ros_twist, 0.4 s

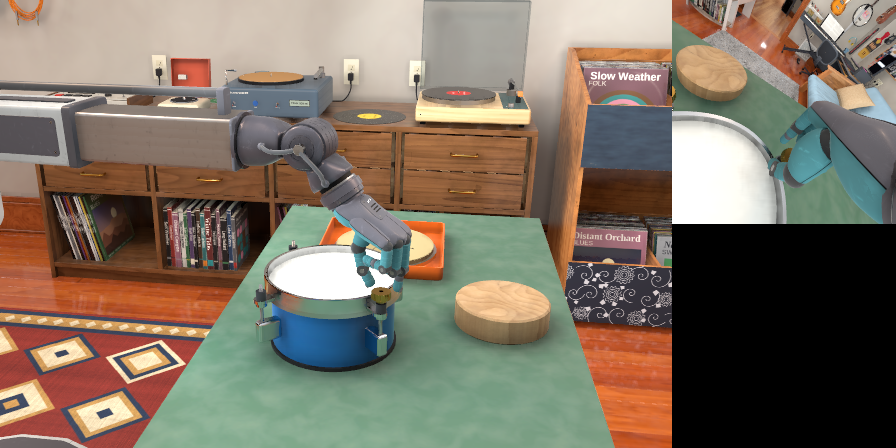R 758 -434 145, -1 1 -100, 81 -59 -1, 12, tips 17 26 122, 15 70 123, 6 36 86, -9 31 78, -19 32 70. Base. Camera 449 -1343 592, 24 91 -35, 97 -25 0

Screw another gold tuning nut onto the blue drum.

twist: {linear: {x: -0.071, y: -0.063, z: -0.002}, angular: {x: 0.00, y: 0.00, z: 0.00}}
gripper: {position: 0.013}
thumb: {thumb_x: -0.006, thumb_y: -0.006, thumb_z: -0.001}
index: {index_x: 0.000, index_y: 0.000, index_z: 0.000}
middle: {middle_x: 0.000, middle_y: 0.000, middle_z: 0.000}
ring: {ring_x: 0.000, ring_y: 0.000, ring_z: 0.000}
little: {little_x: 0.000, little_y: 0.000, little_z: 0.000}
cmd_vel: {linear: {x: 0.000, y: 0.000}, angular: {z: 0.000}}
